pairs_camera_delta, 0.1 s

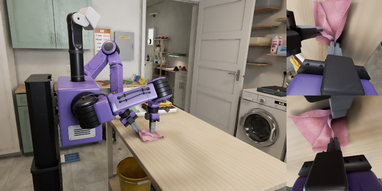R 54 213 1195, -2 97 25, -34 -24 91, 2. L -33 207 1186, 54 76 35, -77 62 -16, 5. Base. Camera 1357, 2 -97 -24

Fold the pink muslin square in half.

R: position x=-1 y=+2 z=+2 rotation rx=+0.1 ry=+0.0 rz=+0.1 grip=-2 | L: position x=+0 y=+0 z=+0 grip=+2 | base forward=+0 left=+0 turn_left=+0.0
